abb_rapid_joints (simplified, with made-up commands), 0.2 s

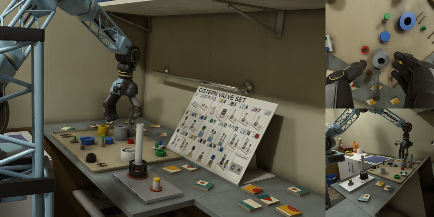R joints 33 42 -20 84 19 58 -104, 596 -540 105, 3 4 -100, 71 70 5, 71, tips 0 -48 176, 30 46 178, 0 46 179, -30 46 178. Torso joints 499. Base. Camera -818 -86 447, 89 -41 -19, -40 -91 6
MoveAbsJ [33.1,42.2,-20.4,83.6,19.0,58.2,-103.7], v10, fine, tool0;
g_MoveTo 70.9;
Set_thumb [0.0,-48.1,175.7];
Set_index [30.3,46.1,178.2];
Set_middle [0.0,46.1,178.5];
Set_ring [-30.3,46.4,178.2];
Set_torso [499.2];
Set_base [0.0,0.0,0.0];

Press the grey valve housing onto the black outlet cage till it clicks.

MoveAbsJ [33.2,42.4,-20.1,83.2,19.1,57.9,-104.0], v30, fine, tool0;
g_MoveTo 71.7;
Set_thumb [0.0,-49.2,175.7];
Set_index [30.3,46.4,178.3];
Set_middle [0.0,46.5,178.6];
Set_ring [-30.3,46.8,178.3];
Set_base [0.0,-0.1,0.0];
